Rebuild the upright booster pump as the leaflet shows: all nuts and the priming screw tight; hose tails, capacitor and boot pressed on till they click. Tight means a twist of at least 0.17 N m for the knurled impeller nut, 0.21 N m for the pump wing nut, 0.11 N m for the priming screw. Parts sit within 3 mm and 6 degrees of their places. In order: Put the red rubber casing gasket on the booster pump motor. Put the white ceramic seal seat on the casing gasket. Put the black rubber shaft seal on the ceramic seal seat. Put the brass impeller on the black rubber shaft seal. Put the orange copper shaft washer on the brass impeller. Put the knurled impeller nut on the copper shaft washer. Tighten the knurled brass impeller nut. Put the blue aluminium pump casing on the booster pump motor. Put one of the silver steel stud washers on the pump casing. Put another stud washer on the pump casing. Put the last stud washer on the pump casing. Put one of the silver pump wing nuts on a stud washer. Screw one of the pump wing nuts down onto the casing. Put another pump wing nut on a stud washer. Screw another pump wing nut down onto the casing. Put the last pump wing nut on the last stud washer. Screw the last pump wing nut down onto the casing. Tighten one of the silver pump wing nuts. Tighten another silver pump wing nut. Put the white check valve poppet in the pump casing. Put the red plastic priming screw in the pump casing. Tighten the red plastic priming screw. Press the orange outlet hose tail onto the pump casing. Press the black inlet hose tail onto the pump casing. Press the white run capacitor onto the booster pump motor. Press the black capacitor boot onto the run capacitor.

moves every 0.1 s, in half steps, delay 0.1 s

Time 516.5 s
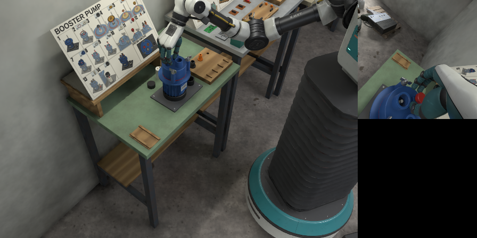C551 R492727511500600500437500422025t513528624i524567626m507570626r490541566l479539559e576715533

R455498529t501498500
R455498509t500499500m499493498
R470496485i498495499m500498499
R491494463t500501500i499498499
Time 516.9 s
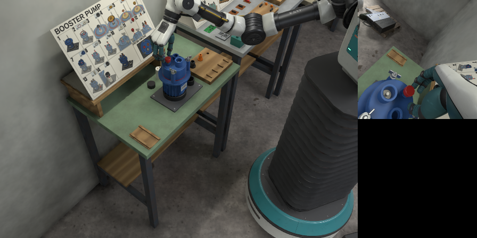C551 R484727515500600500437500422027t515526625i524568626m506567625r490541566l479539559e571708532

R520494454m500501500
R542494459i500501500
R553496473
R553496487t509507499
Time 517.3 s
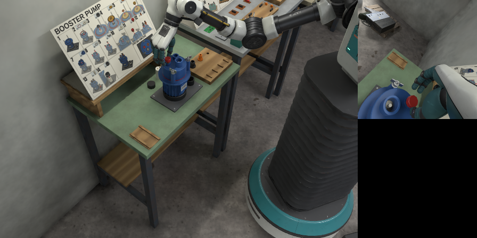C551 R487727510500600501437500422032t508520625i524567625m506567625r490541566l479539559e572710529

R534496513t507508499
R512498534t504502500
R488500544t506498501
R469500542t505495501
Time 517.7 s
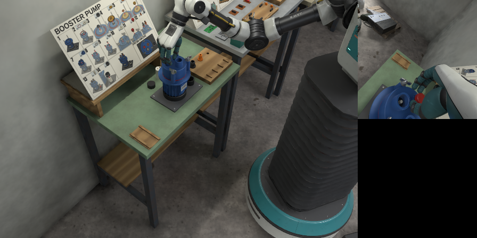C551 R492726511499600500437500422021t513531623i524567625m506568625r490541566l479539559e576715533

R455500529t501497500
R455498509t499498500m499494499
R472498484t498499500i499495499m500498500
R493494463
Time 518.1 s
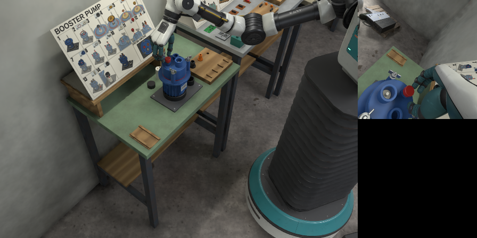C551 R484727515500600500437500422026t517526624i524568625m506567625r490541566l479539559e571708532

R522496454t499500500i500499500m500501500
R541494457
R553496473t504504500i500501500
R553496487t509507500
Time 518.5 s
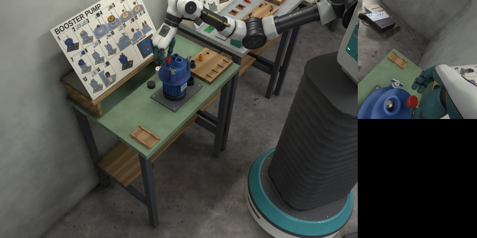C551 R487727509500600501437500422033t508519624i524567625m506568625r490541566l479539559e572710529

R532498515t507508499
R512498534t505502500
R490498544t507498501
R471498542t505496501
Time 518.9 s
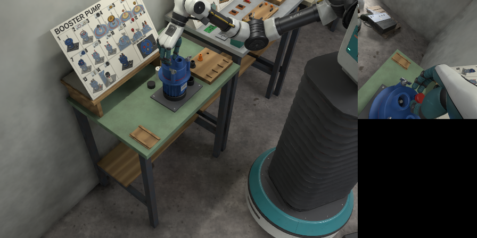C551 R492727511499600500437500422023t515530623i524568625m506570626r490541566l479539559e576715533

R455498529t502497501m500496499
R455498509t498498500m500493498
R470498485i499495500m500498500
R494496465
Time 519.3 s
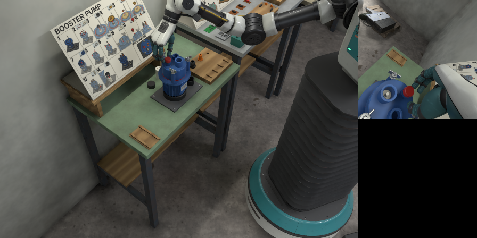C551 R484727515500600500437500422026t517526624i524568625m506567625r490541566l479539559e571708532

R520496454t499500500i500499500
R541494457
R553496471
R553496487t509507500
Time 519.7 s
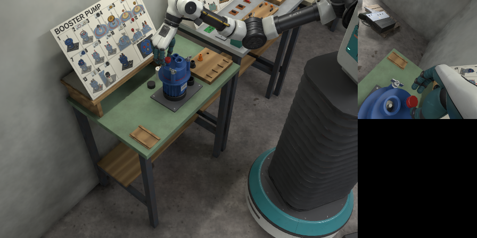C551 R487727509500600501437500422032t508519625i524567625m506567625r490541566l479539559e572710529

R534498514t507509499
R513498536t505503500
R490498544t507498501
R471498542t505494502
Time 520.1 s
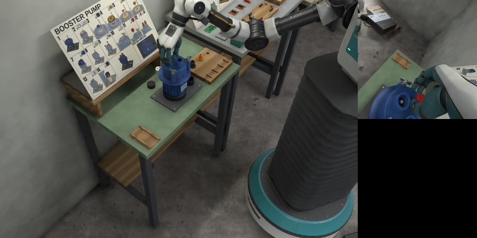C551 R492727511499600500437500422021t514532623i524567625m507569626r490541566l479539559e576715533

R455498529t502496501
R453498511t499498500m499494498
R470498485t498499500m500498499
R494496465t498499500
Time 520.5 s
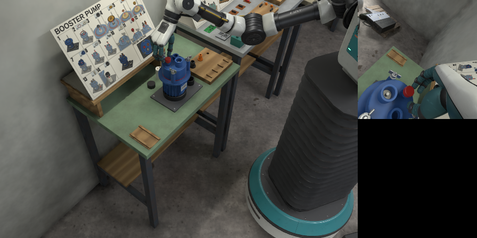C551 R485727516500600500437500422026t517527625i524568626m506567625r490541566l479539559e571708532

R522496454m500501500
R542494459t499500500
R553496471
R553496487t509507499
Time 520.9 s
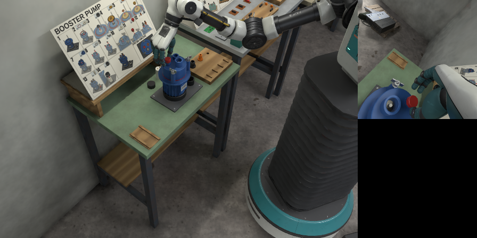C551 R487727509500600501437500422033t508520625i524567625m506567625r490541566l479539559e572710529

R532496515t507508499
R513498536t505503500
R490498544t507498501
R471498542t505494501
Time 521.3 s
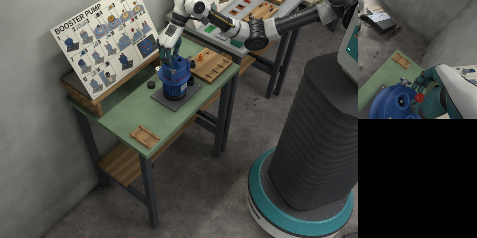C551 R492727511499600500437500422022t515531623i524567625m506570625r490541566l479539559e576715533

R455498529t502496501m500496500
R455498509t498498501m500493499
R472498484t497499500m500498500
R494496465
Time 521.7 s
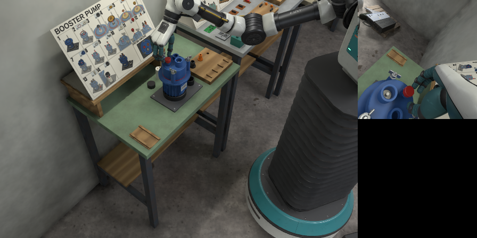C551 R484727515500600500437500422026t517526625i524568625m506567625r490541566l479539559e571708532

R520496454m500501500
R539496458
R551496471t504503500
R553496487t509507500
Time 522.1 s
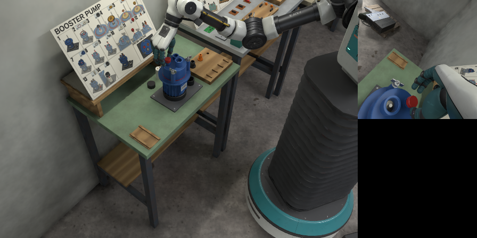C551 R487727509500600501437500422033t508519624i524567625m506567625r490541566l479539559e572710529

R534496514t507509499
R513498536t505503500
R490498544t507498501
R471498542t505494502
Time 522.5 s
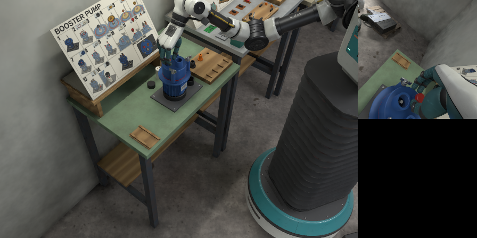C551 R492727511499600500437500422022t515531623i524567625m507569626r490541566l479539559e576715533

R455498529t502496501m499496499
R453498511t498498500m499494498
R472498484
R494496465m500500501
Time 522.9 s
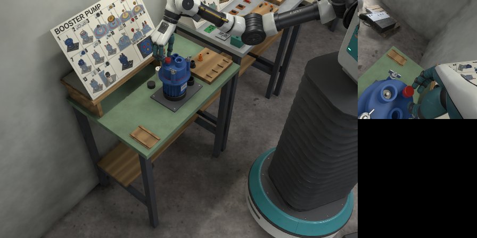C551 R484728515500600500437500422026t517526624i524568625m506567625r490541566l479539559e571708532

R522496454m500501501
R537496458
R536496469
Rt509507500
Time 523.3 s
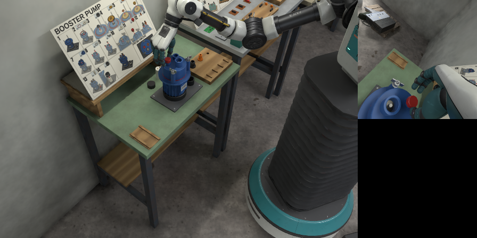C551 R487727509500600501437500422033t508519625i524567625m506568626r490541566l479539559e572710529

Rt508510499
Rt505510499
hold
R511498504t500505499
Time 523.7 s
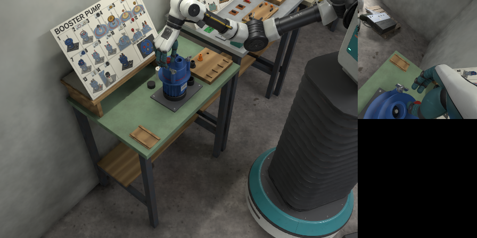C551 R488727507500600500437500422025t519527624i524567625m506568626r490541566l479539559e573712528

R528496506t498503499
R534496515
R523496529t498496501
R503498540t500491502
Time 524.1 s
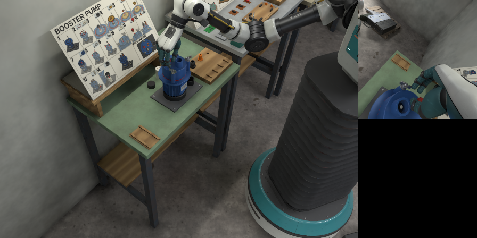C551 R491727508499600500437500422017t515535622i524568625m506568626r490541566l479539559e575715530

R480500546t501486504
R461498536t501490502m500497499
R453498519t500497500m500493498
R462498497t500501499
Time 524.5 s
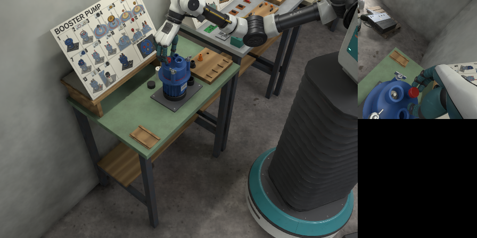C551 R487727515500600500438500422031t515524625i525572626m506569626r490541566l479539559e574712534

R481498472i499495499m500499500
R506496455i500499500
R532494451m500501500
R547496466i500501500
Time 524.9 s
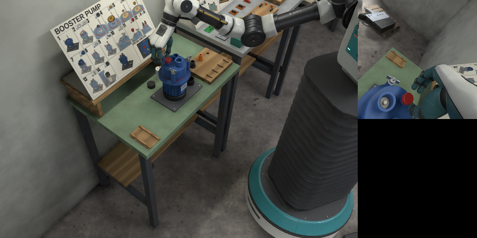C551 R483728512500600500437500422027t514525624i524566625m507567625r490541566l479539559e571707529

R555496479t507505500
R543496500t509509500
R523496527t503505500
R501498541t507501501
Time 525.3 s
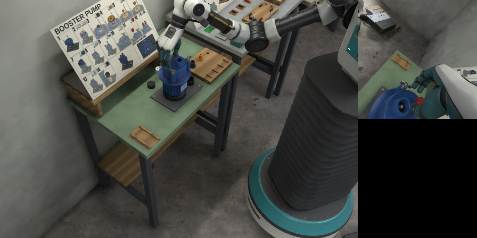C551 R492727509499600500437500422026t511529624i524571626m507568625r490541566l479539559e575715530

R480498548i499493499
R465498541t505495501i498488498
R454498521t500497500i499497499m499496499
R462498497t498498500i499496499m499496499
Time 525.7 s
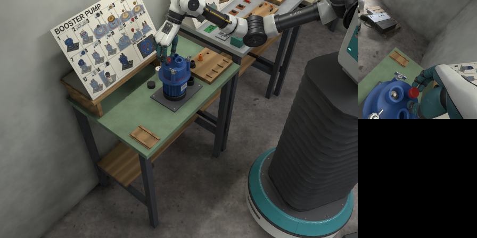C551 R487727515500600500438500422027t518528625i525571626m507569625r490541566l479539559e574712534

R481498472t497499500i499495500m500499500
R506496457i500499500
R532496453i500501500
R547496466
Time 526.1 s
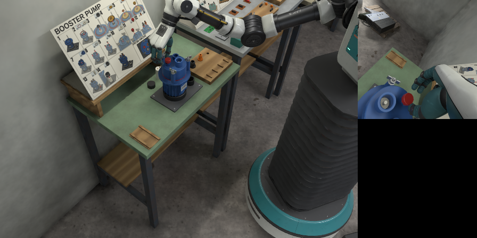C551 R484728511500600501437500422028t511523625i524566625m507567625r490541566l479539559e571708529

R555496479t507505499
R543496500t509509499
R523496527
R501498541
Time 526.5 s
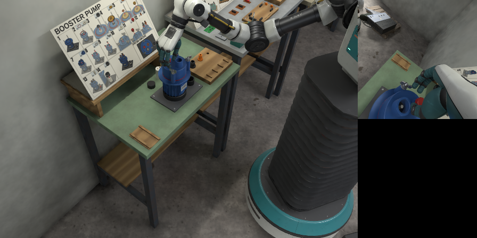C551 R492727509499600500437499422025t511529623i524571626m507567625r490541566l479539559e575715530

R480498548t507497501i499493499
R465498541t505494502i498488499
R454498523t500497501i500497500m499496499
R461500499t497498500i499496499
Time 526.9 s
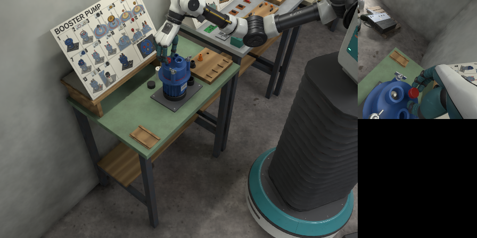C551 R487727515500600500438500422028t518527624i525571626m507569626r490541566l479539559e574712534

R479498474
R506496457t498500500
R532494453i500501500
R547496466
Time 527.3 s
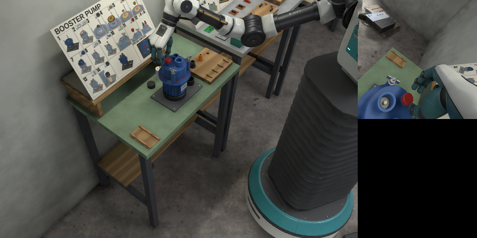C551 R484728511500600500437500422028t511524624i524566625m506567625r490541566l479539559e571708529

R555496479t507505500
R543498500t509509499
R523498527t504504499
R501498541
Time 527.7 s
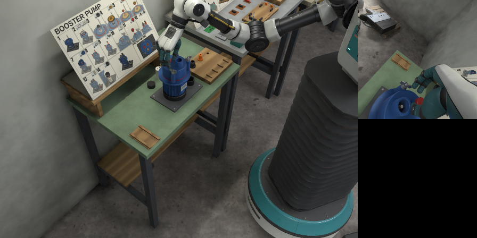C551 R491727509499600500437499422025t511529624i524571626m506567625r490541566l479539559e575715530

R480500548t507497501i499493499
R465500541t505494502i498488499
R454498523t500497501i499497500
R463498499t497499500i499496499
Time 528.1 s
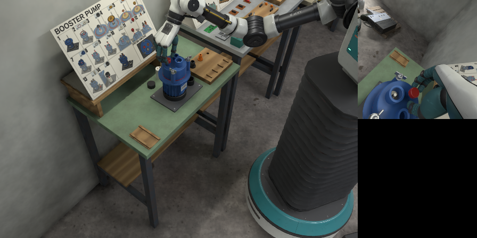C551 R488728515500600500438500422028t518527624i525571626m506568625r490541566l479539559e574712534

R479496472
R506496457
R532494453i500501500
R547496466
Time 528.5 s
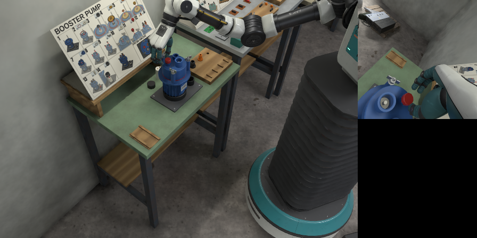C551 R483728512500600500437500422027t513525624i524566625m506567625r490541566l479539559e571708529

R555496479t509503500
R549496499t515505501
R526496525t509506500
R503498538t506500501
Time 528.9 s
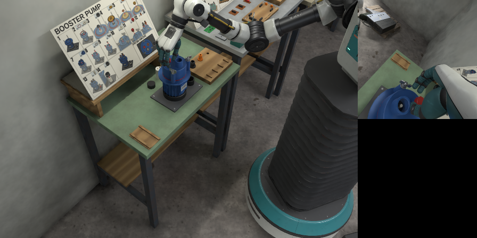C551 R491728509499600501437500422025t512528624i523569626m506567625r490541566l479539559e575715531

R482498545t506495501i501496499
R464498537t504492502i500499500m500499500
R454498521t499496501m499495499
R461498499t497499500m500495499
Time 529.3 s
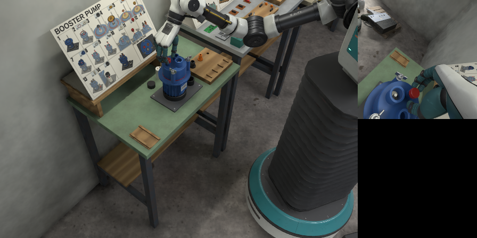C551 R489728514500600500438500422028t519528624i525570626m506571626r490541566l479539559e574712534

R479498474t497500500i499496500m500499500
R506496457i500499500
R532496453t499500500
R547496466
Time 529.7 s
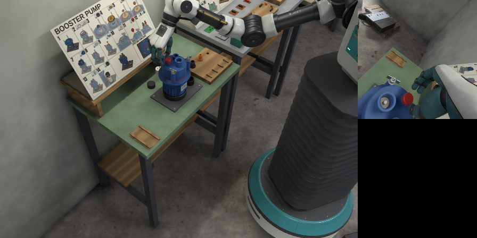C551 R484728511500600501437500422028t511523625i524567626m506567625r490541566l479539559e571708529

R555496479t508504500
R547496497t514506500
R526496525t507506499
R505498538
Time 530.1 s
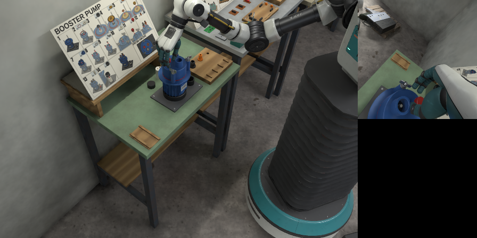C551 R491728509499600501437500422024t513529624i523571626m506567625r490541566l479539559e575715530

R484498545t506496501
R464498537t504493502
R452498524t499496501m499495498
R459498499t497498500m500495498
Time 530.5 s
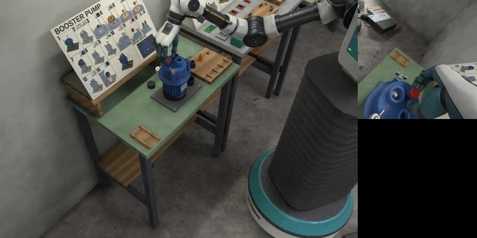C551 R488728515500600500438500422028t519527624i525571626m506569626r490541566l479539559e574712534

R479498474t497500500i499496499m500499500
R506496457t498500500i500499500
R532496453
R539496464
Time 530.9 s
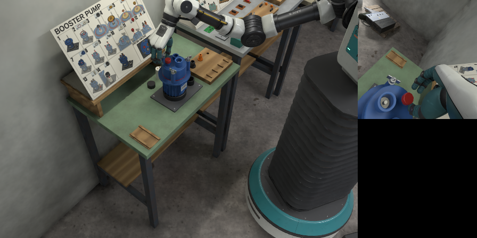C551 R484728511500600500437500422028t511523625i524567625m506567625r490541566l479539559e571708529

R531496474t508504500
Rt515506500
Rt515510500
Rt509511499
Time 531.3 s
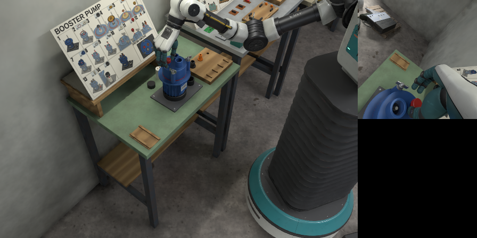C551 R488728508500600500437500422030t515522625i524567626m506567626r490541566l479539559e573713528

Rt504507499
Rt498500500
R501498504t495497500
R501496504
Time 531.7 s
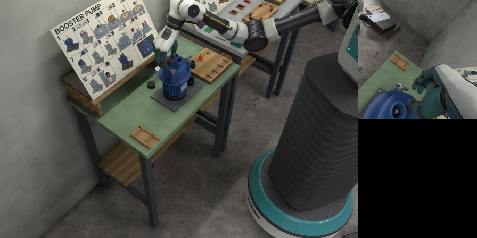C551 R488728507500600500437500422022t520530624i524567626m506567626r490541566l479539559e573713528

R499496504t495497500
Rt494496501
hold
Rt492496500
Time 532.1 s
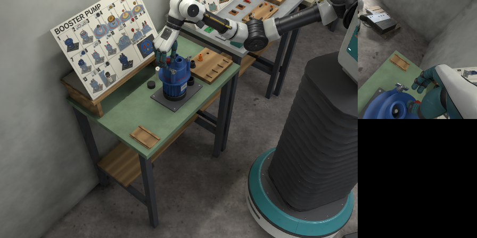C551 R488728507500600500437500422024t519528625i524567626m506567626r490541566l479539559e573712528

hold
R506498509t491496500
R516498517t490496500
R514498525
R499496529t491496500
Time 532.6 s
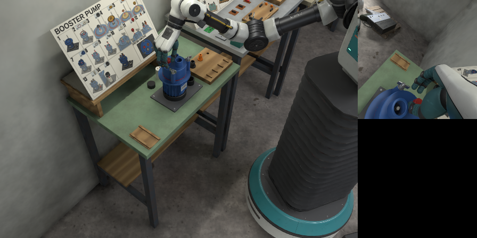C551 R489728509500600500437500422026t513525624i524567626m506567626r490541566l479539559e574713529

R489496521t499500500
R490496509t505502500
hold
Rt504502500
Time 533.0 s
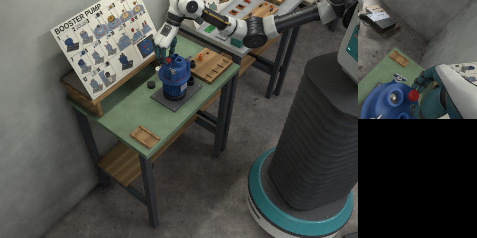C551 R487728513500600500437500422027t512525624i524567626m506567626r490541566l479539559e573712532

Rt502501500
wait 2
R503496497
R505494495
hold
